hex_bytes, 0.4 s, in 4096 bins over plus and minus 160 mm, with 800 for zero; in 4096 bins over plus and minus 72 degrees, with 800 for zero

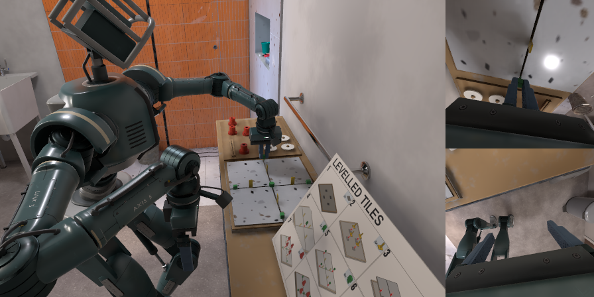R -98 506 520, -1 100 0, 1 0 -100, 110. L 127 580 1044, -1 97 24, -100 0 -5, 11. Base. Camera 635, -2 46 89, 100 5 0

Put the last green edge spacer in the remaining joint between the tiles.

80080080080080080000080C80081E7FC8007F2FFF800800800
